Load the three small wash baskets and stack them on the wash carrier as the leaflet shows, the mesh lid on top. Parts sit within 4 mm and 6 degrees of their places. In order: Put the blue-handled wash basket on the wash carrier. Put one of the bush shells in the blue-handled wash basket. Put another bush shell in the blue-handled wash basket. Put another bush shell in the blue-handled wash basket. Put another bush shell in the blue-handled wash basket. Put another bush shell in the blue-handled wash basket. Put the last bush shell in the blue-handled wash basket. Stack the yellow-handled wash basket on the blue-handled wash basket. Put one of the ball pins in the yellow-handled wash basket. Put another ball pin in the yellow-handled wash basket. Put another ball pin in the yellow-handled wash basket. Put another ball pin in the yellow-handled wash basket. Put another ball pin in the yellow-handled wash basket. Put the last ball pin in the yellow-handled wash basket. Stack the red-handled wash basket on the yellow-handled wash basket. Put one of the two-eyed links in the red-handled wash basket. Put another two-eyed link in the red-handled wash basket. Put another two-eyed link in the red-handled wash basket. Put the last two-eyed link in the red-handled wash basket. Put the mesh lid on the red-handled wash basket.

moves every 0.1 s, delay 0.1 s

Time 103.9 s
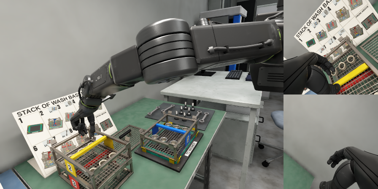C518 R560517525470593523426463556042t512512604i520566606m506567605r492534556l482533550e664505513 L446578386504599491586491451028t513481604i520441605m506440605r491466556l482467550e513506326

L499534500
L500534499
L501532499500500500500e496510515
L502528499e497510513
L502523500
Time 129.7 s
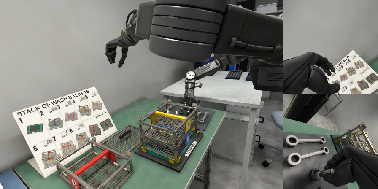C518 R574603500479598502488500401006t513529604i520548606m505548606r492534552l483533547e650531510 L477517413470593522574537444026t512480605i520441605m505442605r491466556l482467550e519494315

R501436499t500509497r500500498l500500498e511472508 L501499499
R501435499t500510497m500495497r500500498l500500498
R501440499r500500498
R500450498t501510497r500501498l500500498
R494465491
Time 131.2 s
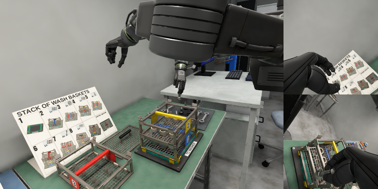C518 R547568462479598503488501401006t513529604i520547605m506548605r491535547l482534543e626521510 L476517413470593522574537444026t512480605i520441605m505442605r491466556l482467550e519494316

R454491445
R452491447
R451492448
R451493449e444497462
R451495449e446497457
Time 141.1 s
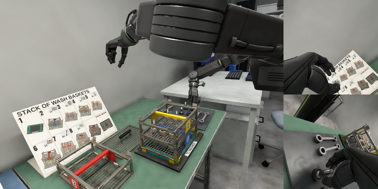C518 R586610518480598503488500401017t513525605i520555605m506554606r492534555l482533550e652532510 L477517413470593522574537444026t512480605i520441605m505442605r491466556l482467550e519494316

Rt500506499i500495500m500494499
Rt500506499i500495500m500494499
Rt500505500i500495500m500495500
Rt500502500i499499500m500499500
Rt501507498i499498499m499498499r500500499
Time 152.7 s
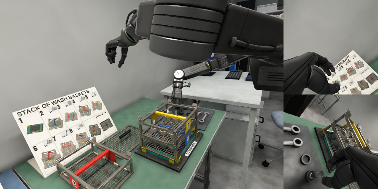C518 R551602490480598502488500401022t512522605i520557606m505557605r491534555l482533550e631537506 L476517413470593522574537444026t512480605i520441605m505442605r491466556l482467550e519494315

R501521499
R501518499
R502512499501500501500
hold
hold
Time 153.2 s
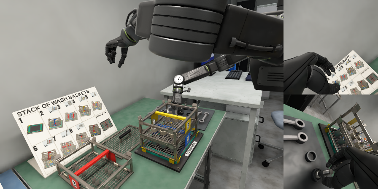C518 R551610490479598503488500401022t512522605i520557606m505557605r491534555l482533550e629540503 L476517413470593522574537444026t512480605i520441605m505442605r491466556l482467550e519494315

hold
Rt500505500i500496500m500497500
Rt500507500i500494500m500495500
Ri500494499
Rt500507499i500493499m500495500
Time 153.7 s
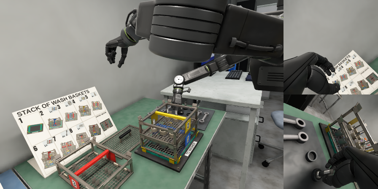C518 R551610490479598503488500401013t512527605i520552606m505553605r491534555l482533550e629540503 L476517413470593522574537444026t512480605i520441605m505442605r491466556l482467550e519494315

Rt500506500i500494500m500495500
Rt500501499i500501500m500495500
Rt501503499i500499499m500499499
R501500500t501508497i499497498m500498498r500500499
R501498500t501510497i499495499r500500497l501500498
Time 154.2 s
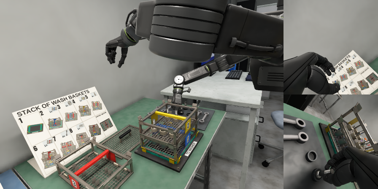C518 R551610490479598503488500401008t512529605i520549605m505549605r491534555l482533550e629540504 L476517413470593522574537444026t512480605i520441605m505442605r491466556l482467550e519494315

R501487500t501508498i499496499
R501473500
R501457500m500497499r500500498l500500498
R501446500r500500498e507475513
R501437499r500500498l500500498e508472513
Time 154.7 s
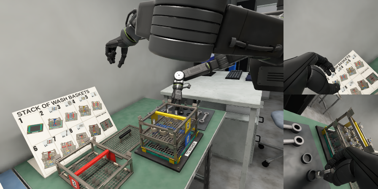C518 R551599490479598503488501401006t512531605i520549605m505550605r491534552l482533547e632535507 L476517413470593522574537444026t512480605i520441605m505442605r491466556l482467550e519494315

R501433499t501508497i499495498m500496498r500500498l501501498e506471512
R501434499t501509497r500500498e506473510
R500437497r500501498l500501498e502475508
R498445491r500501498e498478506
R495452484500500501500
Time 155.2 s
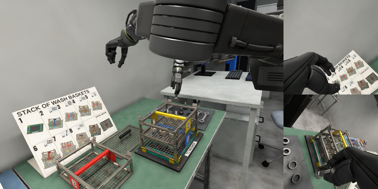C518 R551573489478598503488501401006t512531604i520549605m505550605r492535549l482534544e634524511 L476517413470593522574537444026t512480605i520441605m505442605r491466556l482467550e519494315

R490461471
R486467460501500502500
R482475448t500509497r500501499l500501499
R478482441501500502500e468494493
R476490436
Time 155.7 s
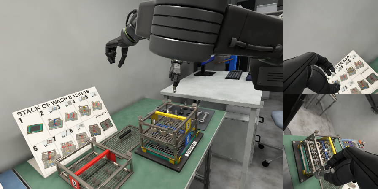C518 R546560475477597505487502401006t512531604i520549605m505550605r492535548l482535543e630520511 L477517413470593522574537444026t512480605i520441605m505442605r491466556l482467550e519494315

R475495435
R475500435500500501500
R474502436
R473504436499500500500e453502474
R472505436e452501470
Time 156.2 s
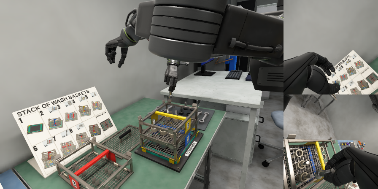C518 R535559448476597506487503401006t512531604i520549605m505550605r492536547l481535543e613520505 L476517413470593522574537444026t512480605i520441605m505442605r491466556l482467550e519494315

R472507437498500499500e453502466
R473509438498500499500e455505462
R476511443498500499500e461505463
R480512451e468508465
R486515465499500500500e478509473
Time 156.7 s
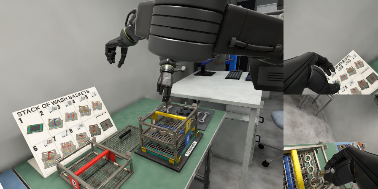C518 R524563422479598503488501401006t512531604i520549605m505550605r492536547l481535543e594521490 L476517413470593522574537444026t512480605i520441605m505442605r491466556l482467550e519494315

R492519479499500500500
R497527491
R500533497
R501535499
R501532500
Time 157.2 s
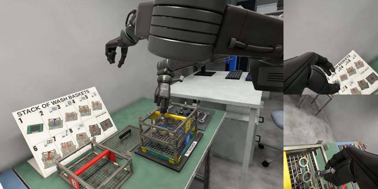C518 R521575415479598503488500401006t512531604i520549605m505550605r492536547l481535543e589528482 L476517413470593522574537444026t512480605i520441605m505442605r491466556l482467550e519494316

R502521500
hold
Rt502509497m500496499
hold
hold
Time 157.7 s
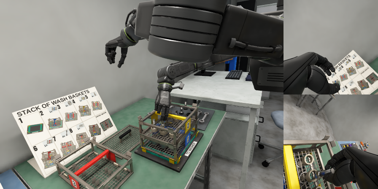C518 R521580415479598503488500401006t512531604i520549605m505550605r492536547l481535543e589531481 L476517413470593522574537444026t512480605i520441605m505442605r491466556l482467550e519494316

hold
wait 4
R502503501497500501500
R502507501495500501500
R502513501494500501500
R501516501
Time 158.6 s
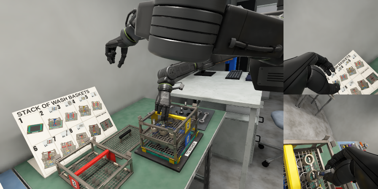C518 R521581415479598500488497401006t512531604i520549605m505550605r492536547l481535543e590532481 L476517413470593522574537444026t512480605i520441605m505442605r491466556l482467550e519494316

R501516501497500501500
R501514500
hold
hold
R502500500
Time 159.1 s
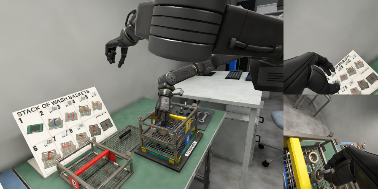C518 R520588415478597496488493401006t512531604i520549605m505550605r492536547l481535543e592537480 L476517413470593522574537444026t512480605i520441605m505442605r491466556l482467550e519494316

hold
hold
Rt501504499i500498499m500498499
Rt500499500i500500501m500499500
Ri500501500m500501500
Rt500499500i500502500m500502500
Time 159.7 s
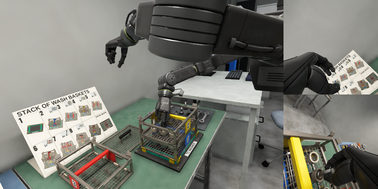C518 R521588415478597496488493401008t512530605i520550606m505550606r492536547l481535543e592537480 L476517413470593522574537444026t512480605i520441605m505442605r491466556l482467550e519494316

Rt500498500i500503500m500503500
Rt500497500i500503500m500503500
Rt500494500i500505500m500505500r500500501l500499503
Rm500503500r500498505
Rt501496500l501498505
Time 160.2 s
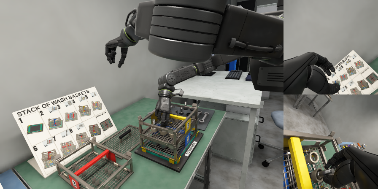C518 R521588415478597496488493401015t512526605i520553605m505554605r492536547l481535543e592537480 L476517413470593522574537444026t512480605i520441605m505442605r491466556l482467550e519494316

Rr500499503l500500503
R502493500r500500502l500500502
R502482500r500500502l500500501e496488504
R502470502l500500501
R503462504500501500500r500500502
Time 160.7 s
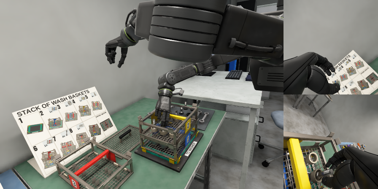C518 R521586415478597496488493401021t513522605i520556605m505556606r492534553l481534548e592536481 L476517413470593522574537444026t512480605i520441605m505442605r491466556l482467550e519494316

R506461511r500500502l500500501
R511464520500502499500l501499502
R518470533500503499500
R524477546500505499500
R529484555501505498500e537489536
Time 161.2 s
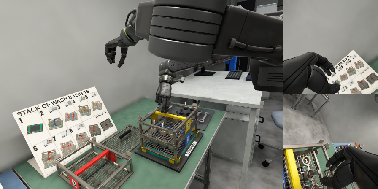C518 R523571420478598497486493401021t513522605i520556605m505556606r492534555l482533550e594528488 L476517413470593522574537444026t512480605i520441605m505442605r491466556l482467550e519494316

R531490561501506498500e543492535
R532495563501506498500e545492532
R532499564501507498500e548495529
R532502564501507498500e549496525
R532505564501507498500e549498521
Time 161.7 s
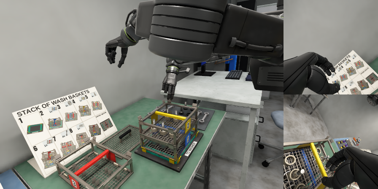C518 R536567448480598500476495403021t513522605i520556605m505556606r492534555l482533550e616524505 L476517413470593522574537444026t512480605i520441605m505442605r491466556l482467550e519494315

R533507564501507499500e548498517
R533509563501507499500e547498514
R533509563502507500500e545497511
R532511562502507499500e542497508
R532513562502507499500
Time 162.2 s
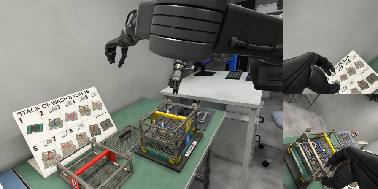C518 R548570475480598503466496406021t513522605i520556605m505556606r492534555l482533550e636523512 L476517413470593522574537444026t512480605i520441605m505442605r491466556l482467550e519494315

R531515561502507500500
R530519559502506500500
R529524556503506500500
R525529547502505500500
R519532535502504500500
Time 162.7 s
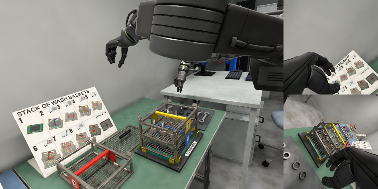C518 R560578500481598507457498410021t513522605i520556605m505556606r492534555l482533550e649525512 L477517413470593522574537444026t512480605i520441605m505442605r491466556l482467550e519494315

R512536522e502509497
R506541510
R503542503501501500500
R501538500
R501528499
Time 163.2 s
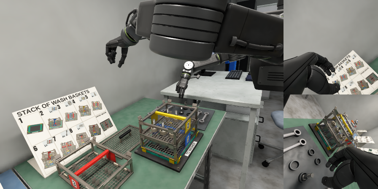C518 R564594508481598509455499411021t513522605i520556605m505556606r492534555l482533550e649530510 L476517413470593522574537444026t512480605i520441605m505442605r491466556l482467550e519494316

R501516499
hold
hold
hold
hold
hold
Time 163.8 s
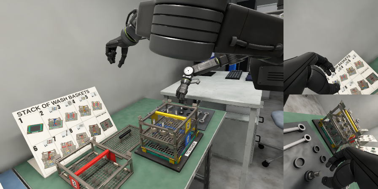C518 R564600508481598509454500411021t513522605i520556605m505556606r492534555l482533550e648532510 L477517413470593522574537444026t512480605i520441605m505442605r491466556l482467550e519494315

hold
R500499499
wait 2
R500506499m500501500
R500513499
R500520499
R500522499
R500521499
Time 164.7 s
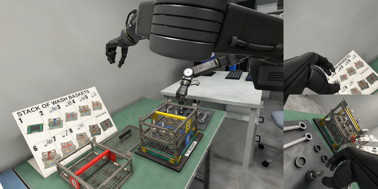C518 R563604508481598509454500411021t513522605i520556605m505557606r492534555l482533550e646535509 L477517413470593522574537444026t512480605i520441605m505442605r491466556l482467550e519494315

R500518499
R501511499
R501506499
hold
hold
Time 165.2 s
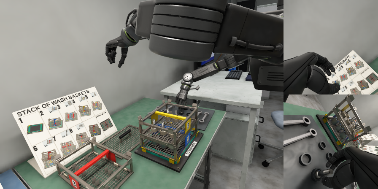C518 R563610507481598509454500411021t513522605i520556605m505557606r492534555l482533550e645537507 L476517413470593522574537444026t512480605i520441605m505442605r491466556l482467550e519494315

hold
Rt500503500i500497500m500497500
Rt500505500i500495500m500494500
Rt500505500
Rt500505500i499495500m500494500
Rt500505500i499495500m500494500
Rt500505500i500495500m500494500
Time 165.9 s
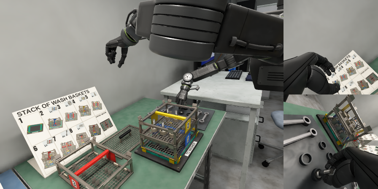C518 R563610508481598509454500411011t513527605i520551605m505551606r492534555l482533550e645537507 L476517413470593522574537444026t512480605i520441605m505442605r491466556l482467550e519494315

Rt500500499i500499500m500494500
Rt500504499i500497499m500498499
Rt501509497i499496498m500497497r500500498l500500498
Rm500499498
R501497499t500508498r500500497
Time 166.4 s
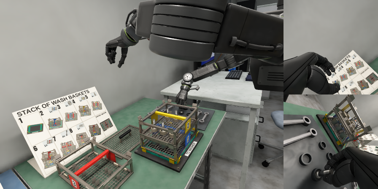C518 R563610508481598509454500411006t513529605i520549605m506547605r492534555l482533549e645537507 L476517413470593522574537444026t512480605i520441605m505442605r491466556l482467550e519494315

R501486499l501500498
R501473499m499497499r500500498e505485507
R501457499t501507498r500500498l500500498
R501447499i499495499r500500498l500500498
R501446496500500500500t501508497i499495498m500496498r500500498
